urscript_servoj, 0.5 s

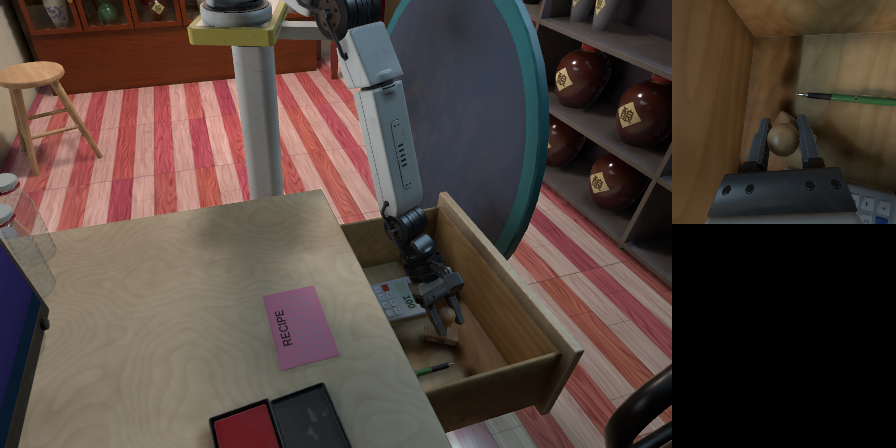R joints -43 98 60 0 -17 -165, 537 402 57, 46 43 -78, 52 -84 -16, 29. Camera 1060 209 683, -78 -1 -62, -2 100 1
servoj([-0.7557, 1.7028, 1.0486, -0.0061, -0.2922, -2.8796])
rq_move(145)

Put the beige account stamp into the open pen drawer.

servoj([-0.7569, 1.7276, 1.0187, -0.0034, -0.2864, -2.8812])
rq_move(255)
